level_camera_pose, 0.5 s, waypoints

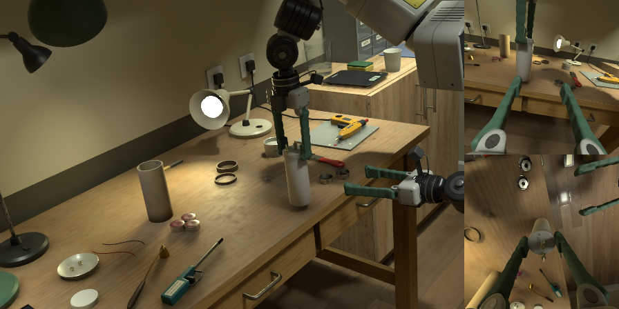R 78 530 1236, 1 100 0, 67 -1 -74, 57. L 227 615 1197, -75 9 65, 65 0 76, 88. Camera 691, -6 39 92, 99 14 0
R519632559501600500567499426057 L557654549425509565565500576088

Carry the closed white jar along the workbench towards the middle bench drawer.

R499632542500600500567500426048 L559653548425509566566499575088
